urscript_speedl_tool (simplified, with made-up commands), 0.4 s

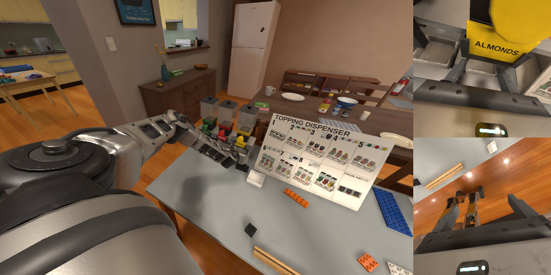R 347 320 -106, 0 100 0, 71 0 -71, 110. L 183 547 559, 44 53 73, 86 0 -51, 69. Base. Head 45 38. Camera 580, 0 61 79, 100 0 0

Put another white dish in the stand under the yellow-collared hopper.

right: speedl(in_tool([0.000, 0.000, 0.000, 0.00, 0.00, 0.00]), a=5)
right: rq_move(0)
left: speedl(in_tool([-0.003, -0.001, -0.005, 0.00, 0.00, 0.00]), a=5)
left: rq_move(60)
set_base([0.000, 0.000, 0.000])
set_head([0.00, 0.00])
